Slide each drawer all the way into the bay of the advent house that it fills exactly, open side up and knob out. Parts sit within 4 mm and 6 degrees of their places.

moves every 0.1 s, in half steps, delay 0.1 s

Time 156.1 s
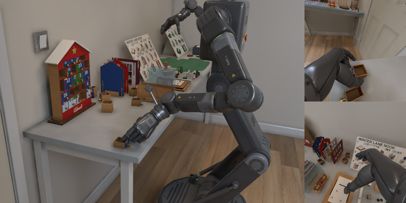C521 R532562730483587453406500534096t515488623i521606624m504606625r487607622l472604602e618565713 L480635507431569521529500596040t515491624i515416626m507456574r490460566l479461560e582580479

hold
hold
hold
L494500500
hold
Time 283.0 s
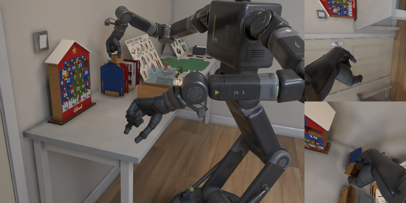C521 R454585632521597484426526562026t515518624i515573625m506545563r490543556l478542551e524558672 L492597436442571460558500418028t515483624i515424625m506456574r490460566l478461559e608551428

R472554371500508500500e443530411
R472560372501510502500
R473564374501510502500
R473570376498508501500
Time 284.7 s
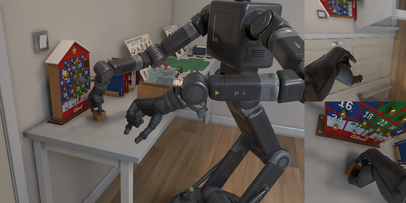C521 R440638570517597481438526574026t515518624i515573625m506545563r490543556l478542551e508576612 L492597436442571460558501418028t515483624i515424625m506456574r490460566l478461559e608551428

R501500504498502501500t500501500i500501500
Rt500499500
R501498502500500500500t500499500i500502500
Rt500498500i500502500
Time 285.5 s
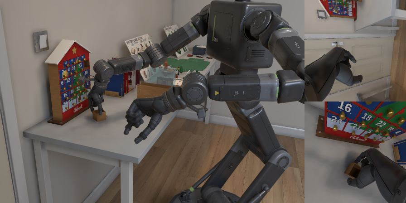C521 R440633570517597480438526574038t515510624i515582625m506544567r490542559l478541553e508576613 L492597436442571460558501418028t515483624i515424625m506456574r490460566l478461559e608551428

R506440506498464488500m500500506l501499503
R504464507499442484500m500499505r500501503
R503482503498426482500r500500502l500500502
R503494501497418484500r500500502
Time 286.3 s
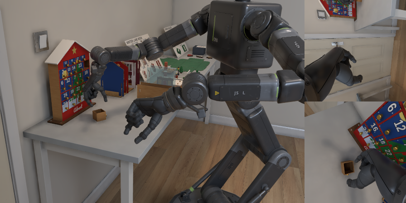C521 R442625571540591506408540500039t515509624i515584625m506544574r490540565l478539559e504570621 L492597436442571460558501418028t515483624i515424625m506456574r490460566l478461559e608551428

R509500501489412506500
R509500503487414511500l501500500
R510500505483416514500
R513500508483418518500
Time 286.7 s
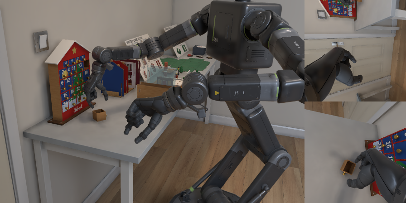C521 R443625572527594520424534444039t515509624i515584625m506544574r490540566l479539559e505570627 L492597436442571460558501418028t515483624i515424625m506456574r490460566l478461559e608551428

R513500508481418525500
R513500508478422530500
R512502511477422533500
R512504513474424536500
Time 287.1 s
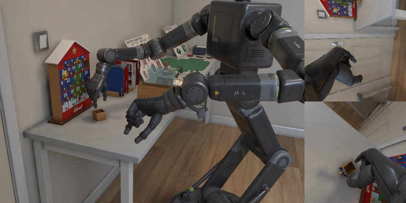C521 R444625573495599512469510405039t515509624i515584625m506544574r490540566l479539559e511573639 L492597436442571460558501418028t515483624i515424625m506456574r490460566l478461559e608551428

R512506513473426540500
R512506513475430546500
R512506513476432550500
R512510513477432553500
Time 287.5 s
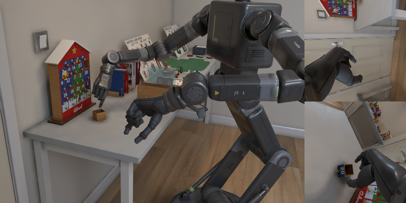C521 R446627574466593485519491402039t515509624i515584625m506544574r490540566l479539559e518577647 L492597436442571460558501418028t515483624i515424625m506456574r490460566l478461559e608551428

R511512513480434557500
R507516510487442552500
R504520507493454544500
R503518503497468530500
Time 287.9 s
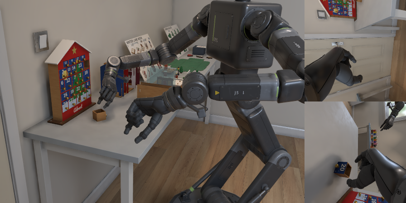C521 R446629575447574458559496419039t515509624i515584625m506544574r490540566l479539559e522582647 L492597436442571460558501418028t515483624i515424625m506456574r490460566l478461559e608551428

hold
R500500500501496504500
R501498502
hold
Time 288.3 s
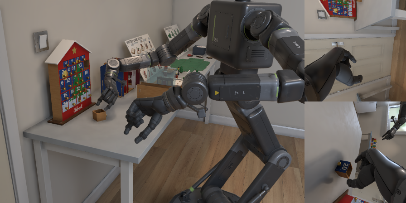C521 R446631575446571455564500423039t515509624i515584625m506544574r490540566l479539559e522582646 L492597436442571460558500418028t515483624i515424625m506456574r490460566l478461559e608551428

hold
hold
R501498504
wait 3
R501510497500502500500t500505500i500495500
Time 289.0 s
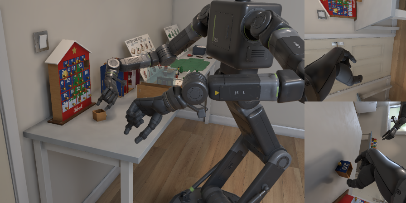C521 R447631575446571455564500423039t515509624i515584625m506544574r490540566l479539559e523582647 L492597436442571460558500418028t515483624i515424625m506456574r490460566l478461559e608551428

R502522493
R501528491500504500500i500495500
R500526494t500504500i500495500
R501520497i500495500e501502496
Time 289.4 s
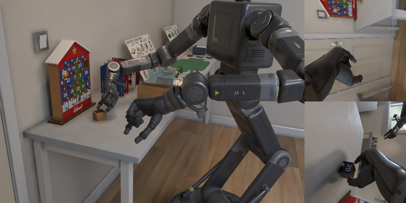C521 R446636573445571456562500422031t515515624i515578625m506544574r490540566l479539559e523584644 L492597436442571460558500418028t515483624i515424625m506456574r490460566l478461559e608551428

R501512502501502502500t500504500i500495500
R499504503t500504500i500495500
R503502501t500504500i500495500
R503500501t500505499i500495499
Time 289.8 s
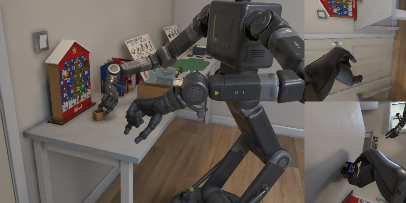C521 R446638573444570457562501421026t515517625i515573626m506544574r490540566l479539559e523584644 L492597436442571460558500418028t515483624i515424625m506456574r490460566l478461559e608551428

Rt501514498i501486497m500500497r500501498l500500498
Rt502523495i503478494r500500497
R501494502t502524494i503477493m500500497r500500497l501500497
R501466502t502526494i503475493m500500497r500500497
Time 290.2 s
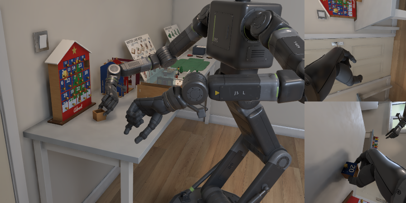C521 R447637573444571457562501421024t515519624i515572625m506544571r490540563l479539557e523584644 L492597436442571460558500418028t515483624i515424625m506456574r490460566l478461559e608551428

R502432506m500500497r500500497l501500498
R502398518498506501500m500500497r500500497l500500498
R505380536498514501500m500500497r500500497l500500498
R509374554499532503500
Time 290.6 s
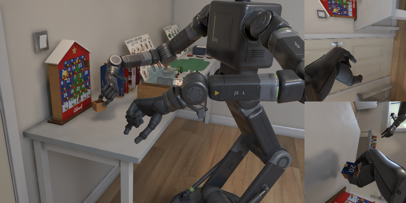C521 R447619577442570459558500419024t515519624i514572625m506544567r490540560l479540554e524579654 L492597436442571460558501418028t515483624i515424625m506456574r490460566l478461559e608551428

R510382566497552505500m500500497r500501497l500501498e543444602
R508392571496566508500e551444595
R501398571494574508500e553470567
R484410568497576509500m500501498r499501499l500501499e541500529
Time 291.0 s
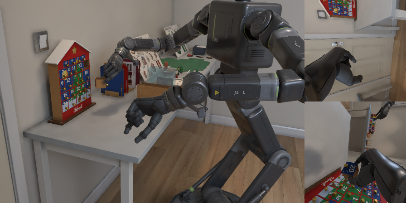C521 R447599590428567482526502403024t515519624i514572625m506544565r491541557l479540552e531571669 L492597436442571460558500418028t515483624i515424625m506456574r490460566l478461559e608551428

R464426566499576509500e518522496
R446450555498560507500e495524478
R442478537499538504500r500501499l500501499
R459494521501518502500
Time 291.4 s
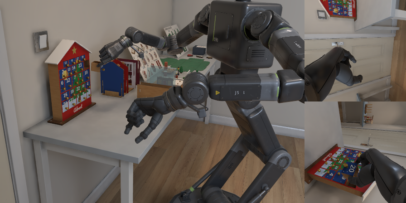C521 R438586604424563517478500402024t515519624i514572625m506545563r490542556l478542552e534573669 L492597436442571460558501418028t515483624i515424625m506456574r490460566l478461559e608551428

R483498507
R499500503
hold
hold
